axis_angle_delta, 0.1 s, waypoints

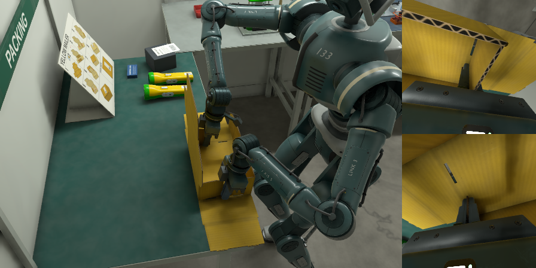R 416 -81 817, 22 -3 -98, 17 99 0, 2. L 402 166 819, 25 0 -97, -1 100 -1, 2. Base. Camera 603 864 1737, -13 -73 -67, -98 18 -1

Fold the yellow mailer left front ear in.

right position: 0.0 0.0 -1.6; rotation: 0.19 0.97 -0.14 1.1; gripper: 0.0
left position: 0.0 0.1 -1.4; rotation: 0.27 -0.77 0.58 1.7; gripper: 0.0
base: 0.0 0.0 0.0
